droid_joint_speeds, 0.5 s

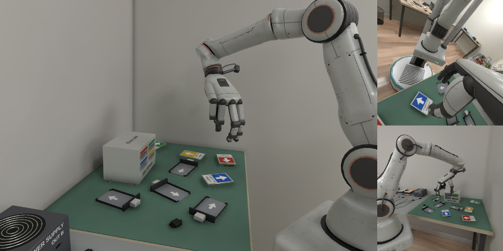R joints -1 21 86 -40 136 149, 499 26 996, 1 -2 -100, -95 33 -1, 84, tips 21 14 177, 34 119 178, 9 119 178, -14 57 93, -30 56 85. Torso joints 440. Base. Camera -85 690 1251, 73 -62 -27, -63 -77 6

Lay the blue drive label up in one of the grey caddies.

[0.02, 0.05, 0.06, 0.16, -0.15, 0.15, 0.39, 0.000, 0.000, 0.000, 0.000, 0.000, 0.000, 0.000, 0.000, 0.000, 0.000, 0.000, 0.000, 0.000, 0.000, 0.000, 0.000, 0.000, 0.000, 0.000]
